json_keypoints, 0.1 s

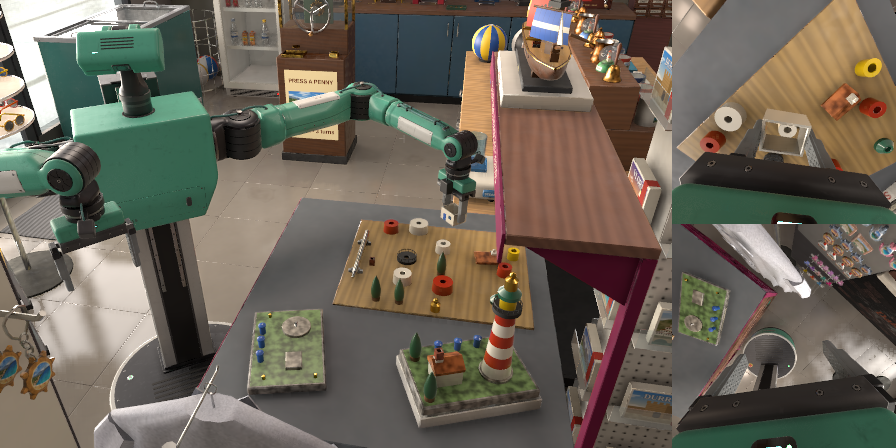R 564 -149 342, 0 1 -100, 19 -98 -1, 110. L 367 768 117, 1 0 -100, 100 7 1, 57. Base. Camera 1501 -84 954, -78 33 -53, 41 91 -2
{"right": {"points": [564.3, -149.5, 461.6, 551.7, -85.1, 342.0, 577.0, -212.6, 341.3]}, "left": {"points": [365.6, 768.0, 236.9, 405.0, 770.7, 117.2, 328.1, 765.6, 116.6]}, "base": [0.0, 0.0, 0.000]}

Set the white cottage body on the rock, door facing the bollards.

{"right": {"points": [564.5, -149.3, 461.5, 551.9, -84.9, 341.8, 577.2, -212.4, 341.1]}, "left": {"points": [387.1, 719.7, 240.4, 421.6, 720.8, 120.7, 354.4, 718.7, 120.2]}}
